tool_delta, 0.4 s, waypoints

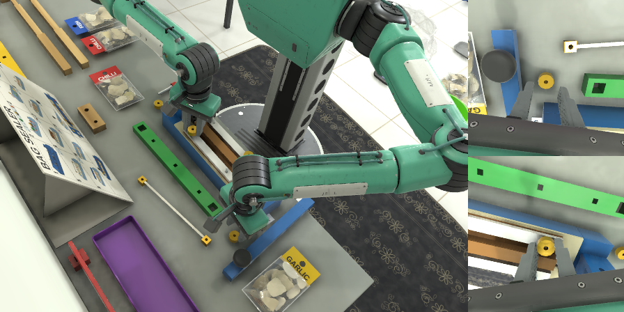R -3 760 637, 0 100 0, -90 0 43, 24. L 112 801 389, 1 100 1, -56 -1 83, 36. Base. Camera 854, 11 80 59, 99 -13 0

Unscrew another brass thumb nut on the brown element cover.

R501501500500500395476 L501500499500500500500 B500500500
